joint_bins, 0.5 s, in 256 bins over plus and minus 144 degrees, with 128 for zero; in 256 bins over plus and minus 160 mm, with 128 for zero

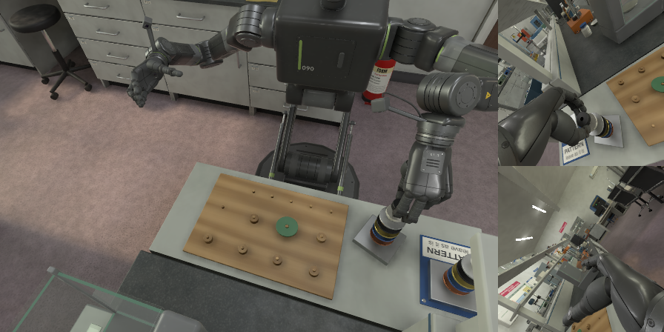R joints -25 40 60 133 111 -33 57, 378 -380 1044, 54 83 15, 83 -55 2, 96, tips 15 -12 123, 21 106 124, 4 106 125, -13 107 122, -28 104 102. L joints 110 53 -80 111 70 -85 59, 539 214 966, 0 0 -100, -100 -2 0, 25, tips 15 -27 124, 24 -67 125, 7 -68 125, -10 -43 56, -22 -42 51. Torso joints 173. Base. Camera 925 40 1513, -58 -21 -78, -28 96 -5

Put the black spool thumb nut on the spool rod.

128 128 128 128 128 128 128 255 128 128 128 128 128 128 128 128 128 128 128 128 128 128 128 127 128 128 128 127 129 128 27 128 128 128 128 128 128 127 129 128 128 128 128 128 128 128 128 128 128 128
